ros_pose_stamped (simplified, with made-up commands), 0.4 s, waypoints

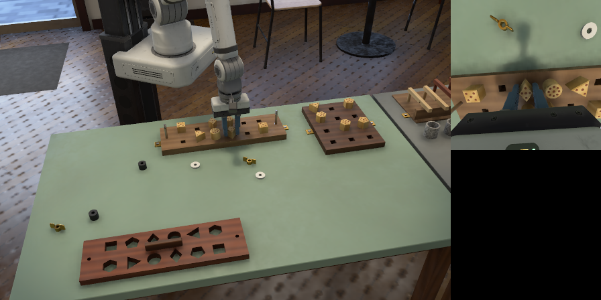R 394 -254 820, 0 0 -100, -83 -56 0, 27. Base. Camera 863 -1296 1642, -34 71 -62, 92 40 -4
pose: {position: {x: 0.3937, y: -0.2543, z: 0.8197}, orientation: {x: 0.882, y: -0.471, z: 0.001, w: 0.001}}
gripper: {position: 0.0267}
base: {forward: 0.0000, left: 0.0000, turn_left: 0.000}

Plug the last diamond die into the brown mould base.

pose: {position: {x: 0.3938, y: -0.2543, z: 0.8175}, orientation: {x: 0.882, y: -0.471, z: 0.000, w: 0.002}}
gripper: {position: 0.0397}
base: {forward: 0.0002, left: 0.0000, turn_left: 0.000}
